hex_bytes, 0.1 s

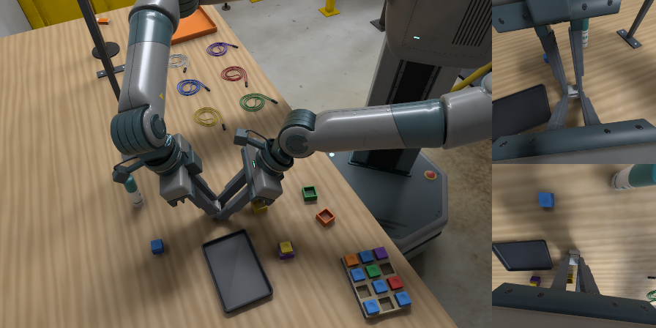R -100 678 432, 34 94 6, -14 -1 99, 21. L -75 700 436, -60 80 -9, -15 0 99, 28. Camera 718, -3 78 62, 100 3 0

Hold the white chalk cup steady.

802801809800800800FF6800800800800800800FD7
